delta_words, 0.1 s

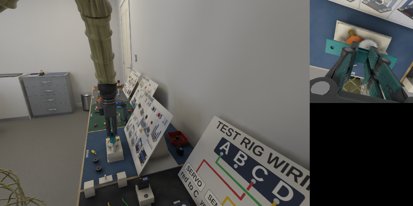R -216 398 688, 0 100 -1, 32 -1 -95, 21. Camera 520, 0 34 94, 100 -1 0

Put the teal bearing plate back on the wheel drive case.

R down 9 away 1 tipaway 0 close 11
